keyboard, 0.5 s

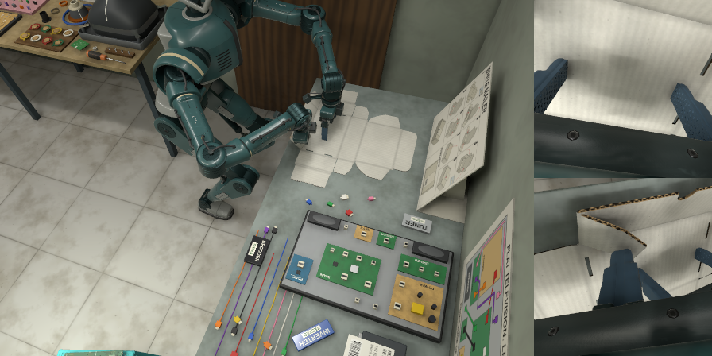R 61 1103 962, 15 91 40, 19 -42 89, 0. L 150 1141 1037, 0 100 0, 36 0 93, 110. Base. Camera 1876, -6 81 58, 100 7 0

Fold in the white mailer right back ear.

R> d56 r18 s95 k13 e4 j6
